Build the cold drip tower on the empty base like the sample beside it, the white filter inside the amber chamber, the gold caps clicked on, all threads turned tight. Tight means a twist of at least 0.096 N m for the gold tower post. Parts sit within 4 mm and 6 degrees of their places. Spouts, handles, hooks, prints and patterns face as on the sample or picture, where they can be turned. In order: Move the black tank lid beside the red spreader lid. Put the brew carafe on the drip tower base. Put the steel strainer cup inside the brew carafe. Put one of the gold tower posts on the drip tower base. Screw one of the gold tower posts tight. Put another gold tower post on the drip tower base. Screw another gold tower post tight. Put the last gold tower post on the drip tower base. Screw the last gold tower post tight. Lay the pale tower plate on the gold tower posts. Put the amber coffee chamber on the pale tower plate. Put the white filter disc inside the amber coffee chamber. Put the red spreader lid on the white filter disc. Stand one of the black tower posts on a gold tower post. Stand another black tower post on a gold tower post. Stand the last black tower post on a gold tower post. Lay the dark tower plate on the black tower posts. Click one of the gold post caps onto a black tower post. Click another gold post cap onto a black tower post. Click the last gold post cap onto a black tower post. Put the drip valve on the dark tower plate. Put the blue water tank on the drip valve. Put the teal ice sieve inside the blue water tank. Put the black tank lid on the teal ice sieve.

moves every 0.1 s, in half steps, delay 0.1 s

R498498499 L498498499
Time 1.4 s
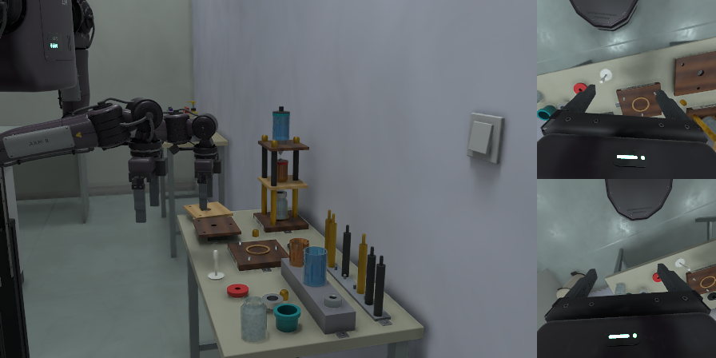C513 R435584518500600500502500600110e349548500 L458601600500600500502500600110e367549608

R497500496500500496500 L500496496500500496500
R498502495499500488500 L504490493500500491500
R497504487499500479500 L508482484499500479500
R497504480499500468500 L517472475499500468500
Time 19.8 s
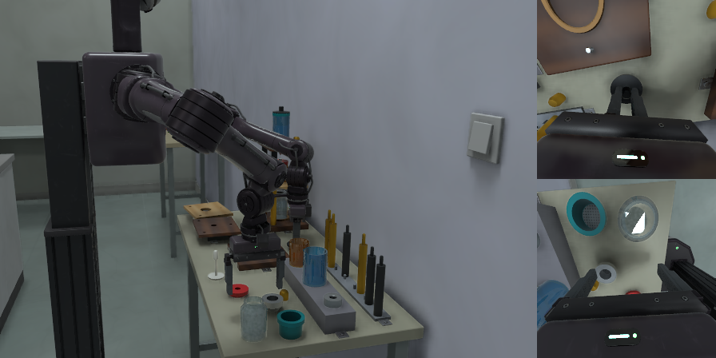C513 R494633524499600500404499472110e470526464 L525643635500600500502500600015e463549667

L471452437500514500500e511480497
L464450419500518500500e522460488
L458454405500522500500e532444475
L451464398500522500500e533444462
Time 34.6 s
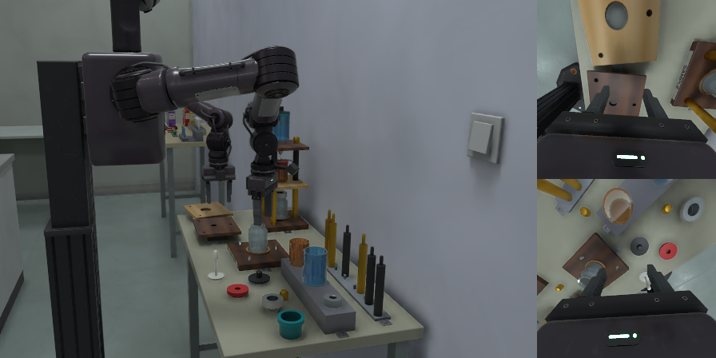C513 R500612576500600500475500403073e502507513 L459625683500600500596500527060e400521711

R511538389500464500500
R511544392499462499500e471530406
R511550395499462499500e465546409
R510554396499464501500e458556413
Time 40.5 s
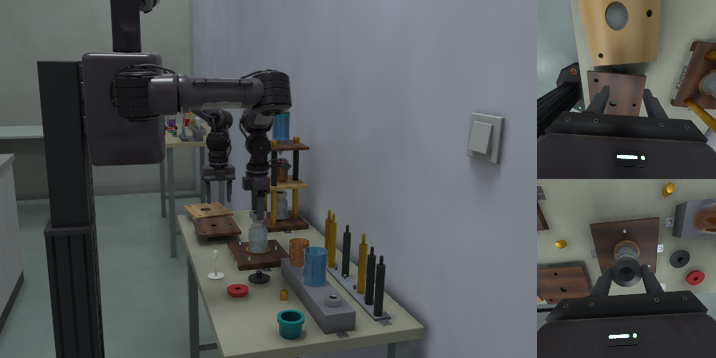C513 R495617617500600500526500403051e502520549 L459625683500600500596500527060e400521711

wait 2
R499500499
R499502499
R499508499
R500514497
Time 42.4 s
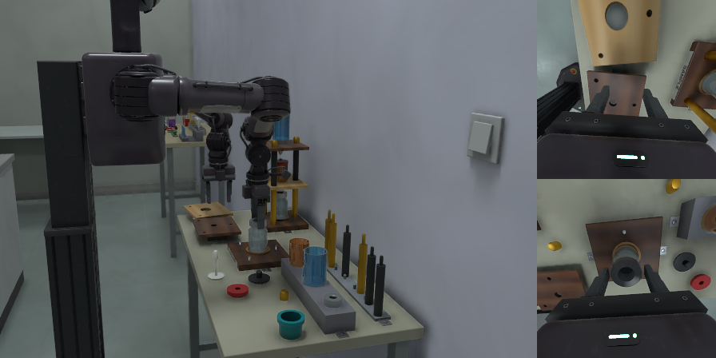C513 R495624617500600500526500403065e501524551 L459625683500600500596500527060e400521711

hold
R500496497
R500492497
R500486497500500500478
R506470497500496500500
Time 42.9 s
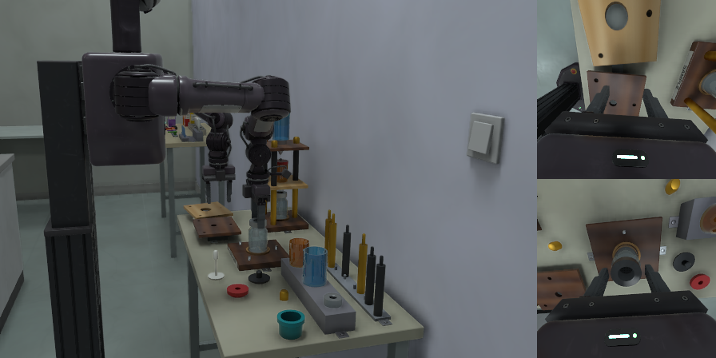C513 R495622617500600500526500403065e501523550 L459625683500600500596500527060e400521711

R515452495501490499500
R537440491501474499500
R558436486500454500500
R584442481499428501500
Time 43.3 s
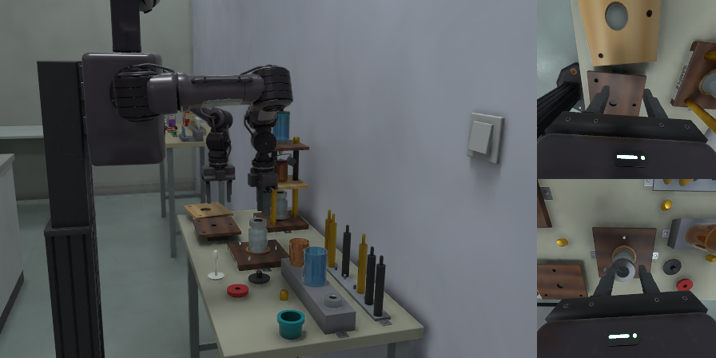C513 R505609615501600500552500414043e502514547 L459625683500600500596500527060e400521711

R603454476499408501500
R610466475500398500500e492452503
R612476472500396500500e489462514
R608484470500400500500e488476524
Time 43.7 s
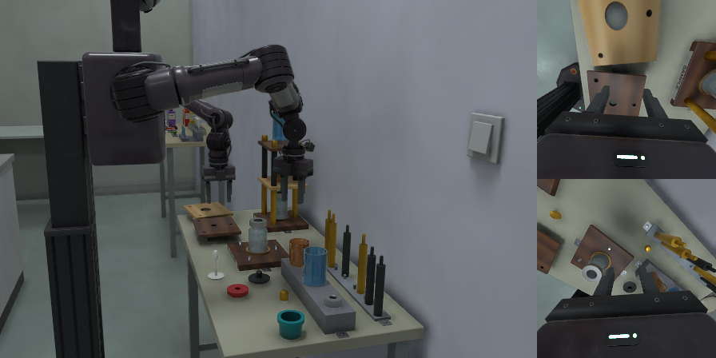C513 R527603611500600500593500464043e501504546 L459625683500600500596500527060e401521711

R600492471501406499500
R580498477501426499500e494510527
R559502482500448500500e498528526
R534508488500468500500e501532520
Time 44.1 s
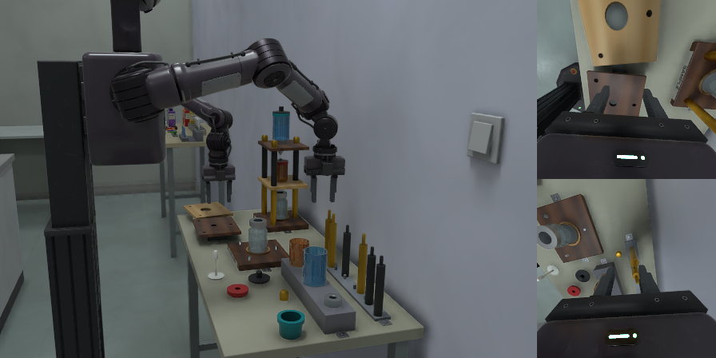C513 R546602606499600500597501522043e499504551 L459625683500600500596500527060e400521711

R514508491500486500500e500522511
Re499512510
R498500496
hold
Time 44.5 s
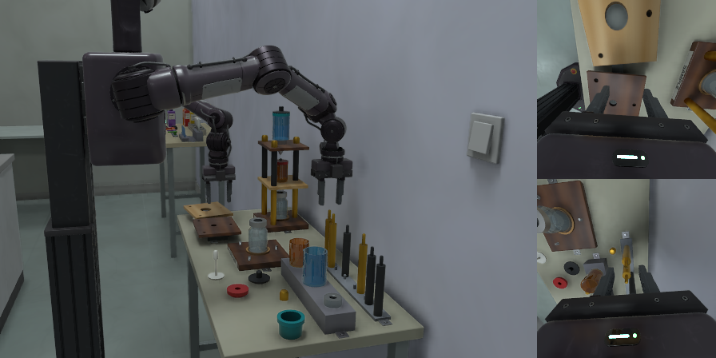C513 R548603605499600500597501526043e500507552 L459625683500600500596500527060e400521711

hold
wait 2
R497508497501498499500
R496518496e503524503
R496534496e502540510
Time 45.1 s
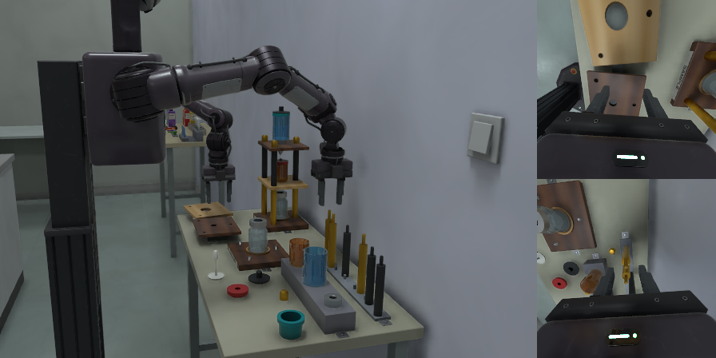C513 R548605605500600500596500527043e500508551 L459625683500600500596500527060e400521711

R497548497
R497558497
R497558497
R497548497
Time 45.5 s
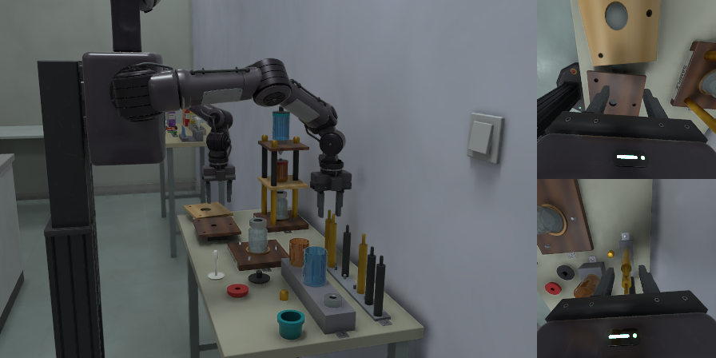C513 R548616605500600500596500527043e500517553 L459625683500600500596500527060e400521711

R497536497499500499471e493544516
R498522496e495536511 Le506500503
R496512496e495520509
Re495506509
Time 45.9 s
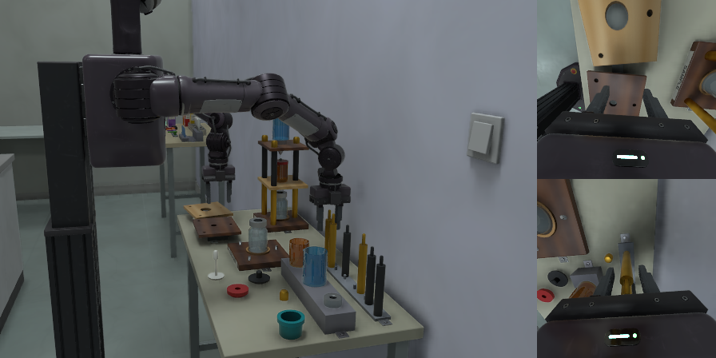C513 R547623605500600500596500527043e500523554 L459625683500600500596500527060e400521711

Le503500500
hold
hold
hold
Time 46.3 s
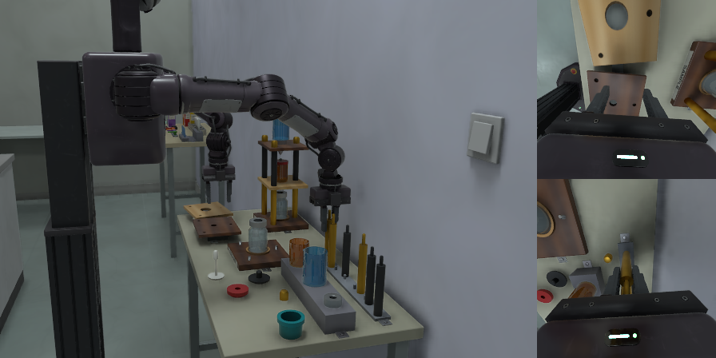C513 R547624605500600500596500527020e500523555 L459625683500600500596500526060e401520711

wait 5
R496496496
R494490497
R496476499501498501500
R494460500501494501500
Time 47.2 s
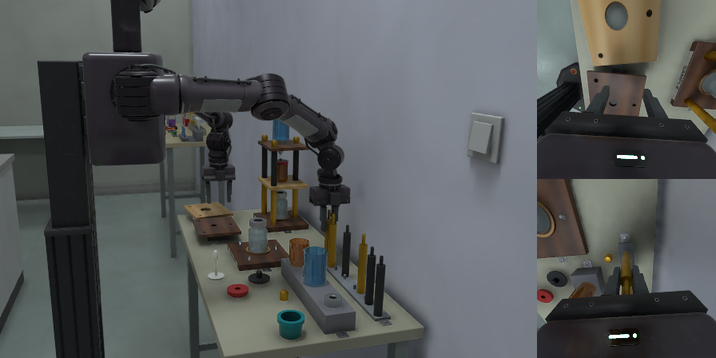C513 R547623605500600500596500527020e500521554 L459625683500600500596500527060e401520711

R485442507500486500500
R475434518500478500500
R460440536500466500500
R445456552500458500500
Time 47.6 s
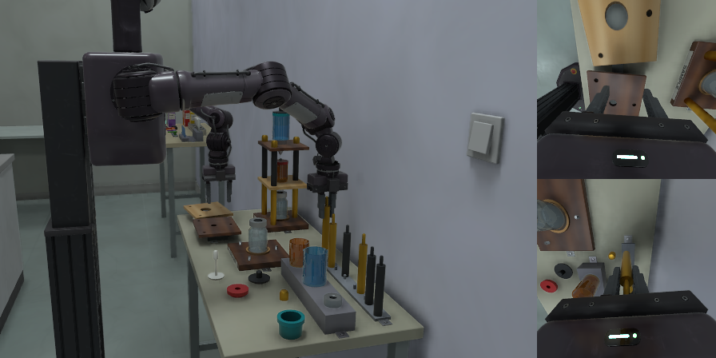C513 R544610609500600500592500539020e500512553 L459625683500600500596500527060e401520711

R430484565500456500500
R418508571500454500500
R410522566500454500500
R404524558503454500500
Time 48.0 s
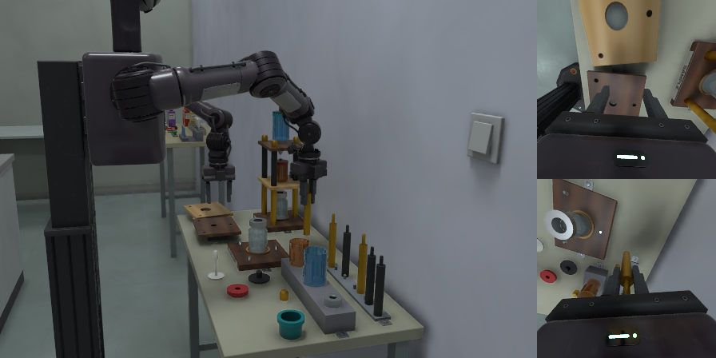C513 R528609624500600500573500569020e495510563 L459625683500600500596500527060e401520711

R396518539503454500500
R389508524500454500500
R387498509500456500500
R387494497500456500500
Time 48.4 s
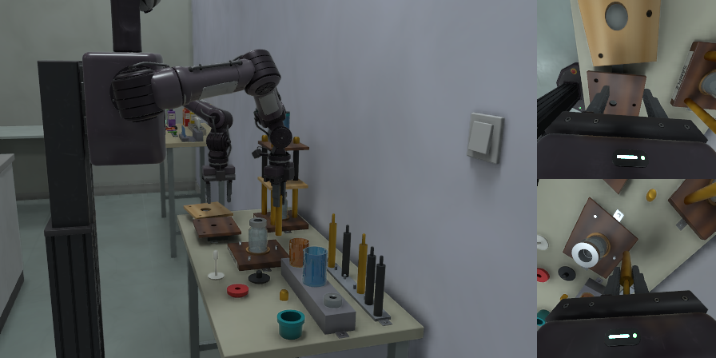C513 R502612633501600500541499591020e493507566 L459625683500600500596500527060e401520711

R399496487500460500500
R413500484501466501500
R439504486500476503500
R460508490499486501500
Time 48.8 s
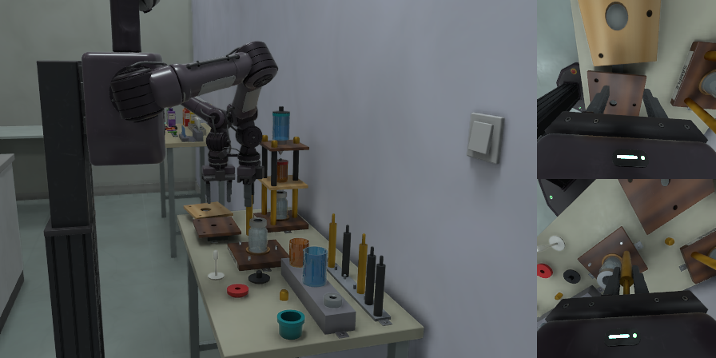C513 R484612630500600501518499598020e492503566 L459625683500600500596500527060e401520711

R479510493500494500500
R490508496
R496502496500500500500
hold
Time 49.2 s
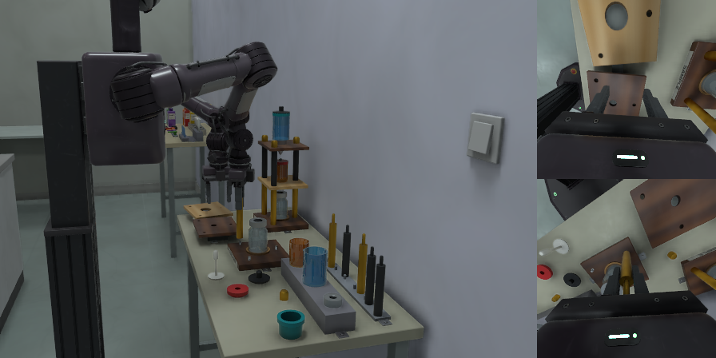C513 R480615630500600501513499599020e492504567 L459625683500600500596500527060e401520711

hold
hold
R499498499
R500498500
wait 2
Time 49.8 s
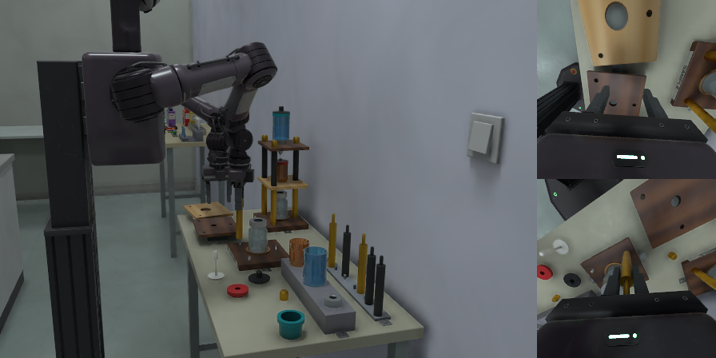C513 R480615630500600500513500599020e492504567 L459625683500600500596500527060e401520711

hold
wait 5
R500500497500492500500
R500504497500484500500
R499510499500474500500
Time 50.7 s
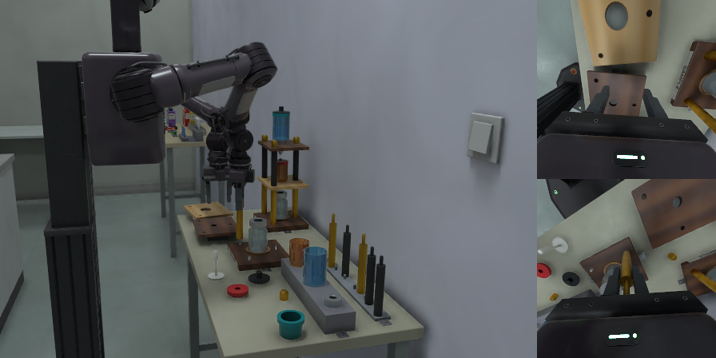C513 R480615630500600500507500600020e491504568 L459625683500600500596500527060e401520711

R500514497500462500500
R501516499500458500500
R501514499500460500500
R498510496501472499500
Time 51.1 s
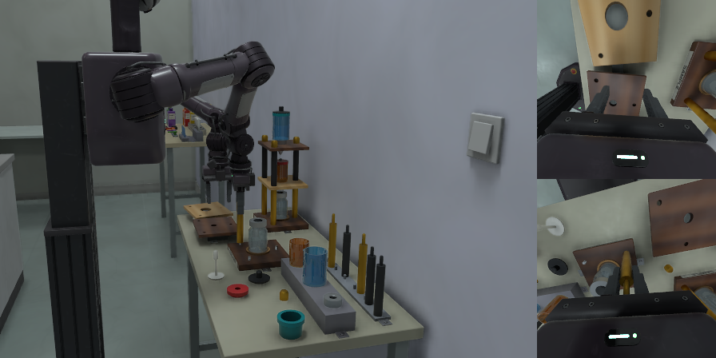C513 R481619630500600500478500598021e489504570 L459625683500600500596500527060e401520711

R498504496501492499500
R499502499500542500500
R499502499500592500500
R500502497500616500500
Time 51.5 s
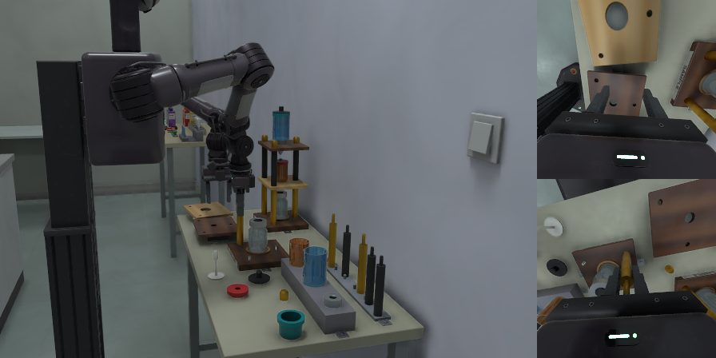C513 R481619630500600500506500600020e491507569 L459625683500600500596500527060e401520711

R500502497500620500500
R499502499500620500500
R499502499500622500500
R499502499500622500500
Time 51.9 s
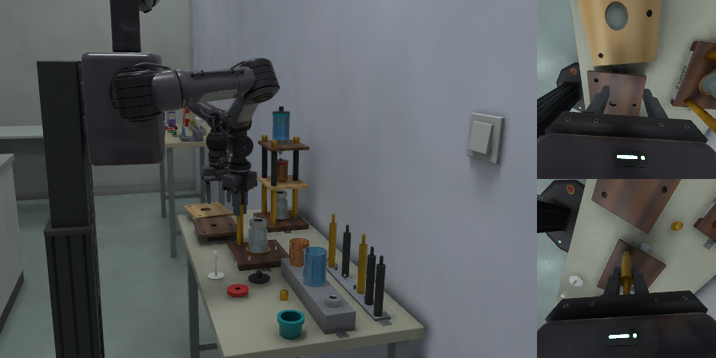C513 R481619630500600500582500558020e494516565 L459625683500600500596500527060e401520711

R499502499500620500500
R499502499500622500500
R500502497500622500500
R499502499500620500500e499512501
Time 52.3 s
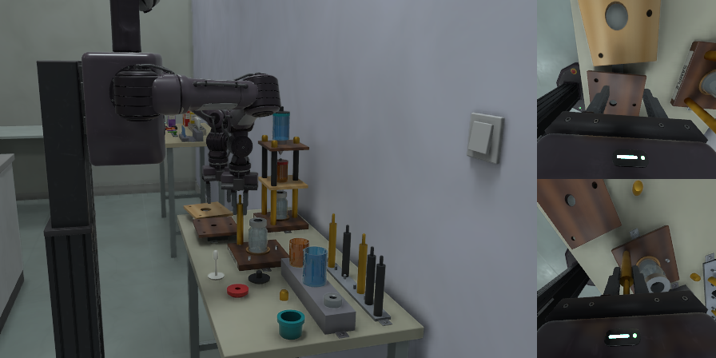C513 R481619630500600500592500461020e496524563 L459625683500600500596500527060e401520711

R499502499500622500500e497496503
R499502499500622500500
R499502499500620500500e499508501
R500502497500620500500e497490506
